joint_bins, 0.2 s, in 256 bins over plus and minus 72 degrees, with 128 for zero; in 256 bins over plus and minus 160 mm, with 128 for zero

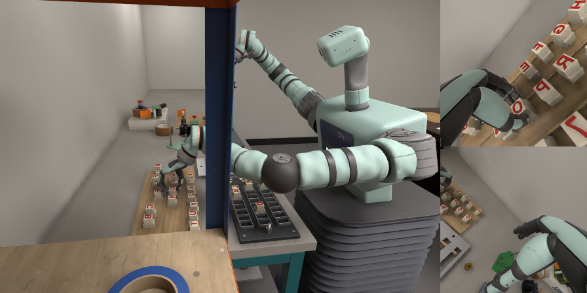R joints 140 105 -85 113 133 -105 72, 468 -340 323, 0 0 -100, 100 0 0, 81, tips 13 -10 103, 18 89 104, 3 90 105. L joints 97 21 -65 62 74 -89 89, 682 -33 34, -2 0 -100, -100 0 2, 25, tips 13 -20 104, 18 -59 105, 3 -57 105. Torso joints 137. Base. Camera 637 689 470, -14 -92 -37, -99 15 2

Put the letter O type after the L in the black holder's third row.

128 128 128 128 128 128 128 255 128 128 128 128 128 128 128 128 128 128 128 128 128 128 128 128 59 128 127 128 128 131 128 128 129 128 128 128 128 128
